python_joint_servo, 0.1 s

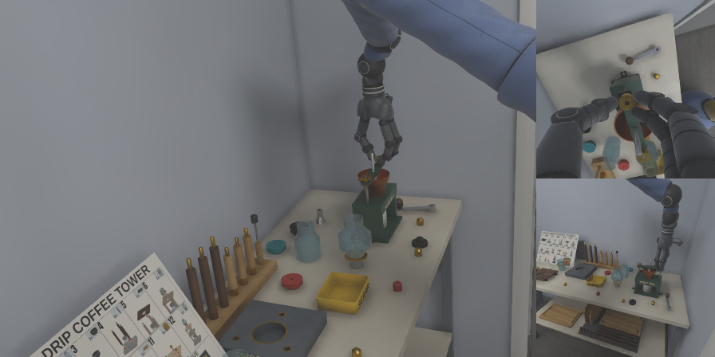R joints 127 33 105 91 52 29 0, 373 -970 989, -1 0 -100, -75 66 1, 24, tips 0 -24 176, 15 24 178, -15 21 178. Torso joints 684. Base. Camera 506 687 1620, 11 -92 -37, -99 -6 -13
arm.servo_j([2.211, 0.585, 1.826, 1.590, 0.910, 0.514, 0.008])
arm.gripper.move(0.024)
arm.move_thumb(0.000, -0.024, 0.176)
arm.move_index(0.015, 0.024, 0.178)
arm.move_middle(-0.015, 0.021, 0.178)
torso.move(0.684)
base.move(0.000, 0.000, 0.000)

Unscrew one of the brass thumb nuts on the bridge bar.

arm.servo_j([2.289, 0.598, 1.875, 1.608, 0.780, 0.547, 0.416])
arm.gripper.move(0.016)
arm.move_thumb(0.000, -0.019, 0.176)
arm.move_index(0.015, 0.019, 0.178)
arm.move_middle(-0.015, 0.017, 0.178)
torso.move(0.685)
